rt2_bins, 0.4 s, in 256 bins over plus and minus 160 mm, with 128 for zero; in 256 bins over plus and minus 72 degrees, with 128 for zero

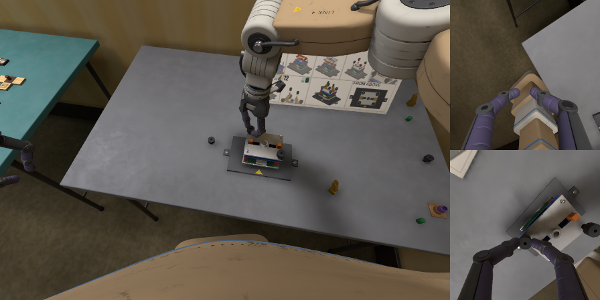R 448 -111 110, 0 -1 -100, -91 -42 0, 14, tips 0 -15 145, 0 16 146. L 302 401 216, -1 0 -100, 72 -69 0, 16, tips 0 17 146, 0 -16 146. Base. Head -5 60. Camera 87 -3 623, 50 -4 -87, -8 -100 0

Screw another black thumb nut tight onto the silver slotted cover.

0 127 128 129 129 127 104 255 128 128 128 128 128 128 128 128 128 128 128 128 222 128 128 128 128 128 128 128 128 128 128 128
